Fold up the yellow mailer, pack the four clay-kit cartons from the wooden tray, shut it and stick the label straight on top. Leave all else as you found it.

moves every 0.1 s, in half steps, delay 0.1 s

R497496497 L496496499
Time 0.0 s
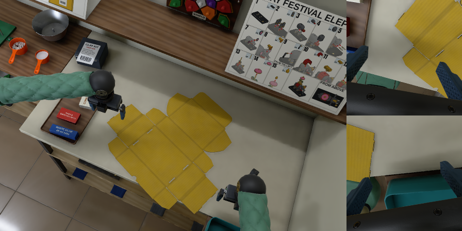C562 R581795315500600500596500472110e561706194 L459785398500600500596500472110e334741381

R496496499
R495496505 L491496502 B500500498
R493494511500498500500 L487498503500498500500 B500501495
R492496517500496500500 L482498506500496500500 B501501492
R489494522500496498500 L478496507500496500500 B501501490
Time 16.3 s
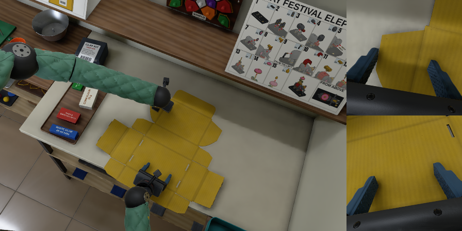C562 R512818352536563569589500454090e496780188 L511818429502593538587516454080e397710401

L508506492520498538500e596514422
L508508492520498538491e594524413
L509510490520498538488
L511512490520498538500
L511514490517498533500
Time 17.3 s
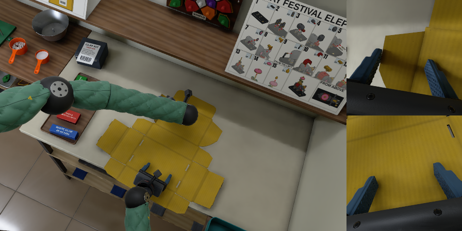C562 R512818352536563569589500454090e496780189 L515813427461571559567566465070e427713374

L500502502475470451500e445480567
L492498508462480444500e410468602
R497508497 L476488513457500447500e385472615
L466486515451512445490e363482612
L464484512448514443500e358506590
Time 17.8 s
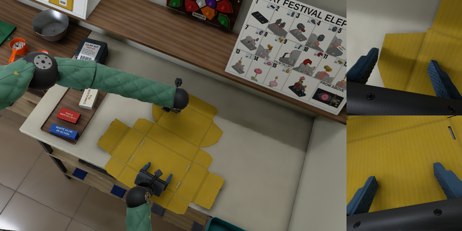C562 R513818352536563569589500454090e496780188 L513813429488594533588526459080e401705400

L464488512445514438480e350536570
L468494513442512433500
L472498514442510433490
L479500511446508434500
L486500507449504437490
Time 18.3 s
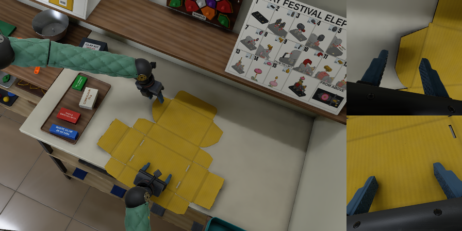C562 R512818352536564569589500454090e497780188 L506811431537593490580463453050e370716411

L496504501456502442500
L507506496467500455500
L517512490481500475500e528554459
L524510485494500490472
L524506485
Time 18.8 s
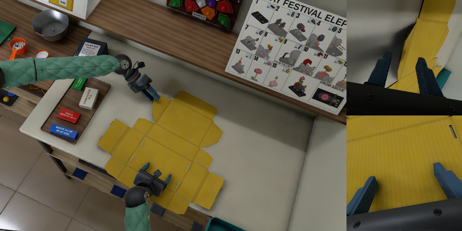C562 R512818352536564569589500454090e497780188 L506813432569562463555422471040e358739402

L516504485
L511496490504500501500
L508494494508500502500
L511492490511500498500
L516490485516500493500
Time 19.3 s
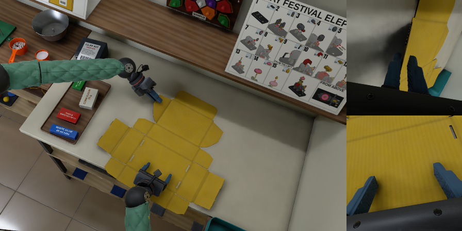C562 R512818352536563569589500454090e497780188 L511814430569563465555423468012e362739401

L516484483519500488500
L512470482523500481500
L500452482530502470500e459516501
L489434477534506459500e436530493
L481422469539512449500e425554476
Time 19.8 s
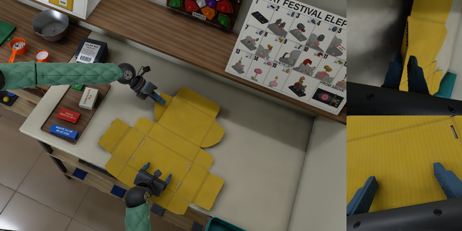C562 R512818352535563569589500454090e497780188 L514808426577559476544423453012e355740402

L473418457544516443500e425582452
L469422448546518443500e433600427
L465426438551522442500e446616405
L461436431552528444500e464616393
L455444422556532443500e477608388
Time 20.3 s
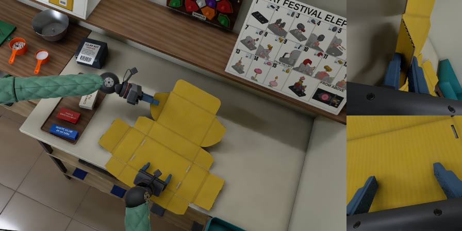C562 R512818352535564569589500454090e497780188 L508789415594527481501438421013e335758391

L451454410560534446500
L449468404563536449500
L446482397569536452500e491554426
L443498394572532455500e480542438
L445514395573520460500e470538437
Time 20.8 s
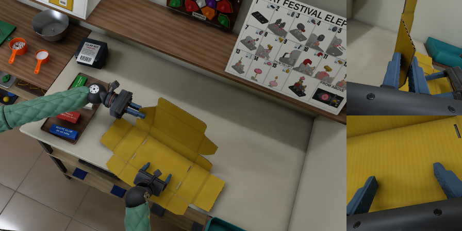C562 R512818352536564569589500454090e497780188 L493780390591501458458504409014e325780365

L450528400568508463500e464542428
L456540407564504464500e465542422
L460548419562504465500e473538422
L470548435552502471500e485530433
L478546452540502479500
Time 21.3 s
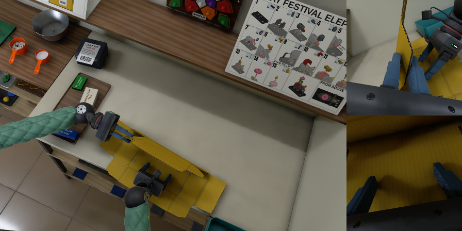C562 R512818352536564569589500454090e497780188 L482788370588500453463561430013e316788349

L489530469524502487500
hold
hold
hold
L510484509488504507508
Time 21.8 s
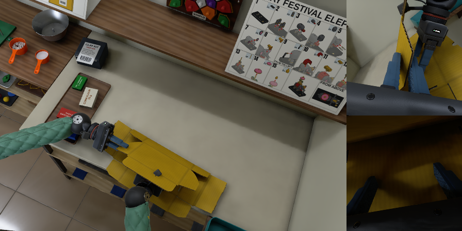C562 R512818352536564569589500454090e497780188 L479794364588500453470577443013e314791341

L522466522472506516500
L535450545455504526500
L541446563443502534500e544464582
L547448581436502538500e553456590
L552456592431500541500e562452586
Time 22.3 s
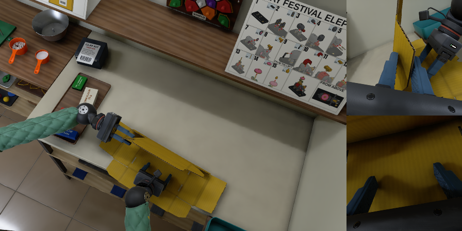C562 R512818352536563569589500454090e497780188 L487784374587500451456545422021e323784358

L552474592431494539500e562458570
L552484592431488539500e556462558
L548500583437484539500e548466548
L542508576444482536514e541466545
L531516559458482531500e528470537
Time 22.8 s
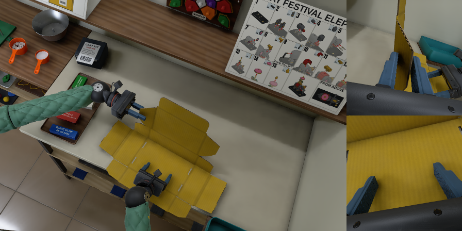C562 R512818352536563569589500454090e496780188 L500780398591502458459479411021e334774372

R497502493497498497460 L521516550465484527500e520472536
R489478477489486479460 L501512539475488521500
R482454461481472459460 L478508534482490516465
R479444450477462447460 L449502531484490517500
R478458445475460447475 L431502531480490522500
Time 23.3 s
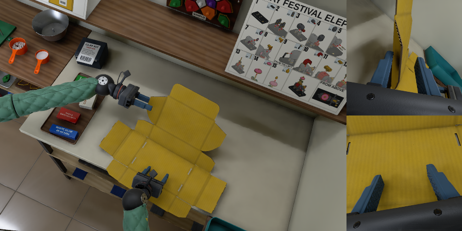C562 R511814348538563568592485463059e501776185 L502784409594510466475450417035e334770379

R478476444475462447500 L432506525472490530500e442444554
R479486442475460447500 L445514522464490539500e456430566
R480494444475460449500 L462524514457492543500e481428565
R483496443475460449500 L471528510452492548500
R483496443477462449500 L476528507452492548500
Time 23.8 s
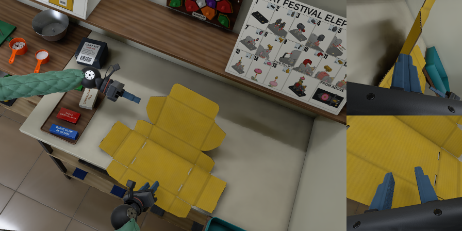C562 R505808332543558570576435507034e518758173 L488788415590530469503423436000e319752395

R483494443477460449500 L476530505453492551500
R484500447479464450500 L480538499460492548500e531444542
R486510456484468453500 L489546495471492546500
R491532469496476458500e501490488 L501568488485492546500
R496546483506482464500 L510576482496494542500
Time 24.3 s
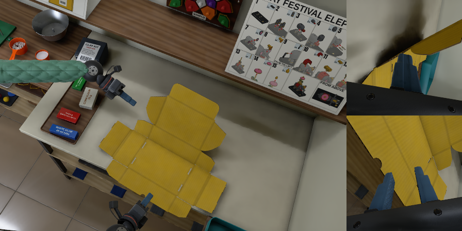C562 R502809319544551574534414538034e524747166 L484799415575553461543416467000e325738406

R497534493507490479500 L510552486502498525500
R497514495 L503520495502500511500
L496498499501500502500
L496496499
hold
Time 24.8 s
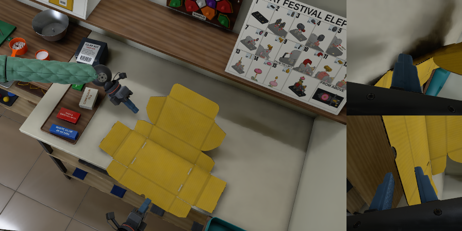C562 R502815318545542579521409537034e521749165 L485808413567564462556423468000e330735407

hold
hold
R500498500 L500498498
R500500500 L501498496
hold
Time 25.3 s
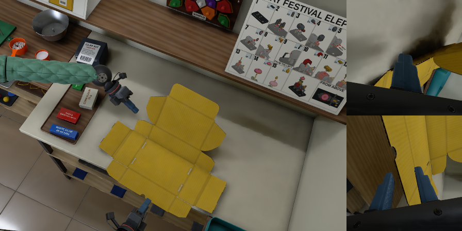C562 R502815318545542579521409537034e521749165 L486808413567564462556424468000e331735407

hold
R498496500
hold
R507504512
R524520537
R535528553500498500500
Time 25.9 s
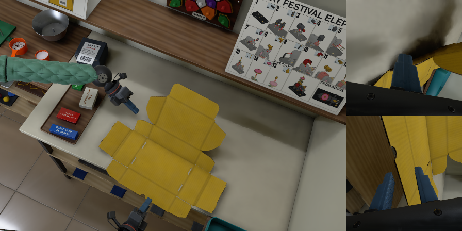C562 R504818321545542579521409537034e521751167 L486808413567564462556424468000e331736407

R529526550
R517512533 L498496500
R507494514
R501478502500500500466
R500472502
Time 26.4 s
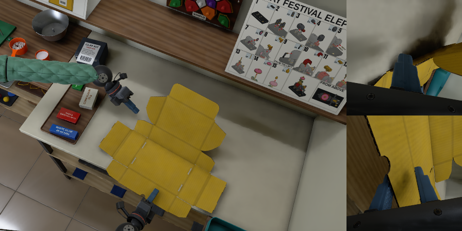C562 R509820329544542579521409537034e521753172 L486808413567564462556424468000e331735407

R498476501
R500486502
R500496500496500501500 L507504496
R503496503488500505500 L524514485500498500500
R507494504481498510500 L538518478500496500500
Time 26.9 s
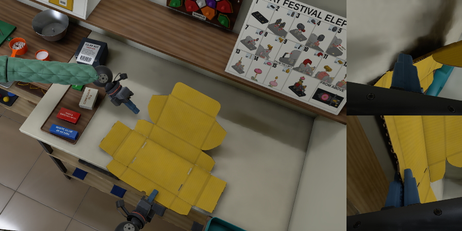C562 R509816329544545578522411539003e523752173 L488810412567564463556423468000e333737407

R511492505470498515500 L544514478500496500500
R517488508460498521500e567448557 L537504464500496500500e541508493
R520488511451496525500e572442570 L510494439500496500500e510498502
R524486512446496528500 L487486417500494498500e484492507
R523488514444496530500 L475484404500494498500e478490507
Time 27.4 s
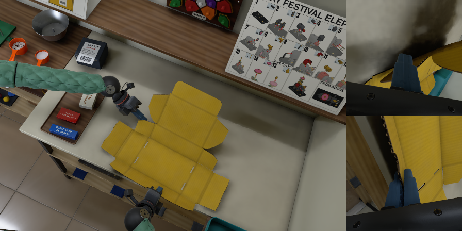C562 R514814332531575559534434566003e538739185 L494811399568564465557423471000e336737406

R527490517442494529500 L487482407500494500500
R531492518440494529500 L517482411500496500500
R531494518442496527500 L547484431500496500500
R529496517447496526500 L571494459500496500500
R523498514454496522500 L586506492500494500500e591514480
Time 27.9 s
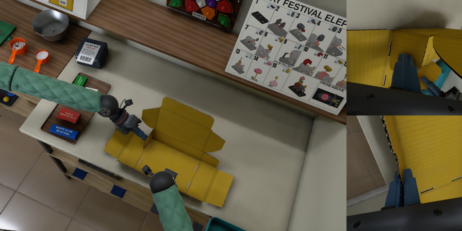C562 R522812336508598517540481590003e547732207 L501808381570564469558423473000e342735407

R518498510465496516500 L593518522e599518474
R511500507477496509500 L579520531500496500500
R503500503488496505500 L543510518
R498500500 L499492496
L443474470
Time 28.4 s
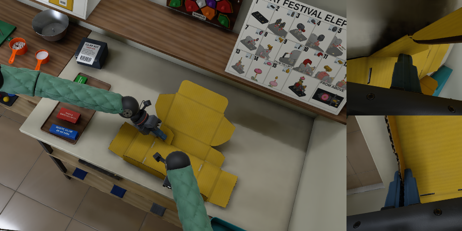C562 R525812338500600499540501592003e548732216 L516812385571564471559423475000e356738403

L403466459e422480525
L386470469e408482524
L384476479e406486517
R498500500498498500500 L383490474e404494508
L385496463e405498502
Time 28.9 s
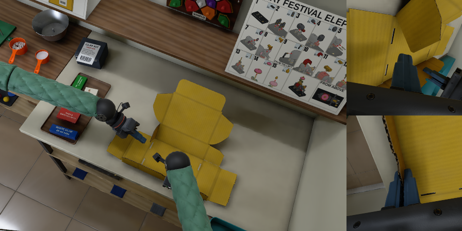C562 R525812338499600500539500592003e547732216 L493806378571564471559423475000e336733409

L393500446e415506494
L408502429e429516485
L439504418e458530478
L472508409e488544471
L515510411e528554470
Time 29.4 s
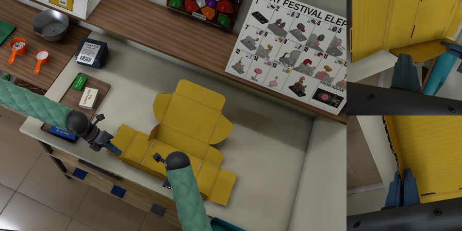C562 R525812338500600500539500592003e547732216 L471807361571564471559423475000e314736406

L539506431e549546475
L528504459e538526486
Le519504498
R498500500
hold
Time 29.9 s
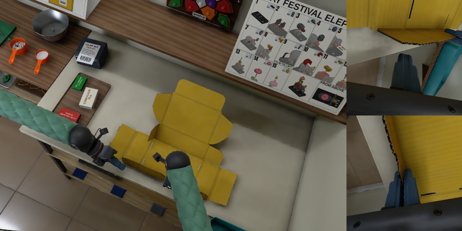C562 R525812338499600499539501592003e547732217 L476809350571564471559424475000e319745400

hold
L518496529500502500500
L536496558
L549496563500502500500
L551498547e562468523
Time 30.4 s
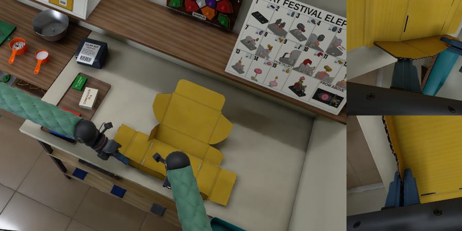C562 R525812338500600499539501592003e547732216 L482809359570564470559423475000e325741404

L560496526
L564496509
L562496482
L555496466
L544496453
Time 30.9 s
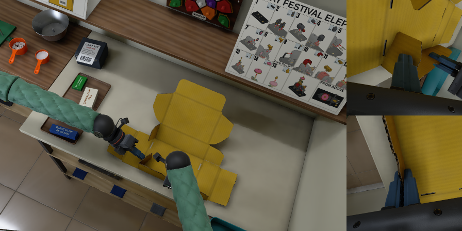C562 R525812338500600499539501592003e548732216 L498809359570564469559424474000e340741404

L532496450e545520482
L516496465
L502496492
L475498535
L454496573496500499520
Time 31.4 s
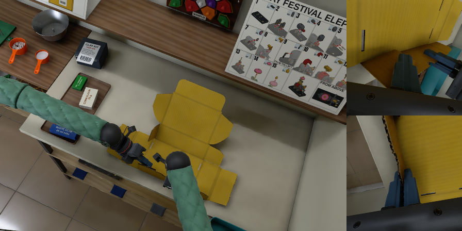C562 R525812338500600500539501592003e548732216 L502808355570564470559424474000e344743402

L434488589476490505500
L427478583455480510540
L436474571441476513540
L454472563440476512540
L473474555437474514540
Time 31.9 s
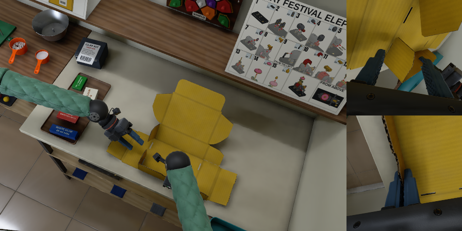C562 R525812338500600500539501592003e548732216 L487805374571558460566425508070e329737407

L486474550437474514530e481532477
L490474549435472514500e489532477
L492474552435472514500e493532478
L495480548436472512500e499534477
L502486546436474512500e510536476
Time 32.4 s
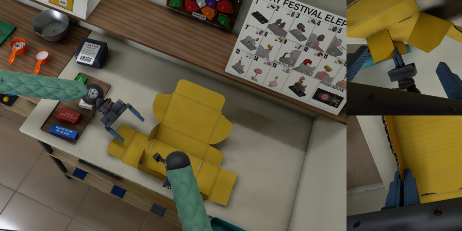C562 R525812338500600499539501592003e548732216 L484798389577538449564457564110e320744401

L513496540437472514500
L522504536437472514500
L527508533438474512500
L529510534440474512500e537548464
L538508523448478510500e544548461
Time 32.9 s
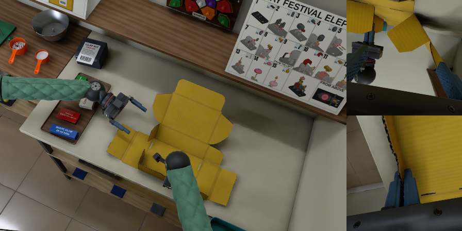C562 R525812338500600499539501592003e548732216 L490800399585519452547509588110e325753394

L547508509459482509500e554550455
L565506486474488506500e570546455
L576506473489492504500e582532466
L587506461496496501500e592520474
L581504462500498500500e589512478
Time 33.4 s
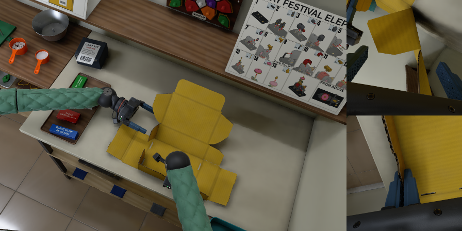C562 R525812338500600499539501592003e547732216 L505802397589513457538530588110e336762387

R498500500 L548498460507500496500e556510482
L505492462514500493500e509510488
L474492455518500492500
L468490443520500492500
L468496435516500493500
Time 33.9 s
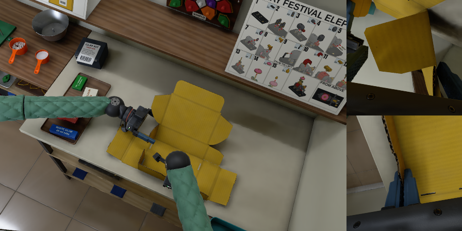C562 R525812338500600499539501592003e547732216 L510802384590514458539518590110e339765383

L473496440512500495500
L478502452507500496500
L484502465505500497500
L490510479
L494514490
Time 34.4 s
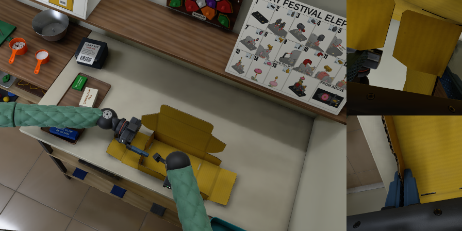C562 R525812338500600499538501592003e547732216 L506803374590514460539510591110e333768380

L497512497500502500500
L496512499
hold
hold
hold
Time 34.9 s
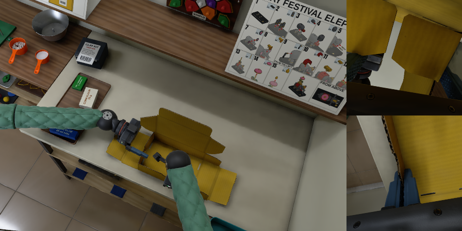C562 R525812338499600498538502592003e547732217 L506804374590513459540512591110e334769379

R498500500502500499525
hold
hold
hold
R498490500
R496472499
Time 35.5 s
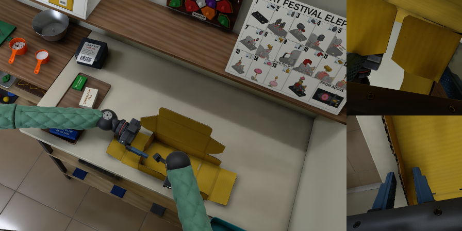C562 R525812338500600499538501592028e547732217 L506804374590513459540513591110e334769379

R498448500502504500500
R503430505512522509500
R506424510525540518472
R511430515531552524500
R512442519531554524500
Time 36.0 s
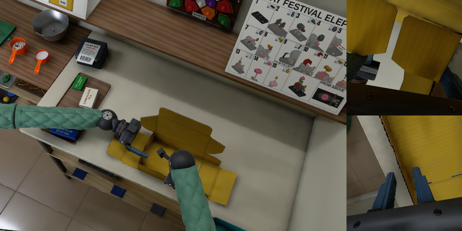C562 R526800339494599508552496586027e549728210 L506804374590513459540513591110e334769379

R515456524531556524500
R514466530531554524500
R517472531531554524500
R517474533533554524500
R517476533533554524500
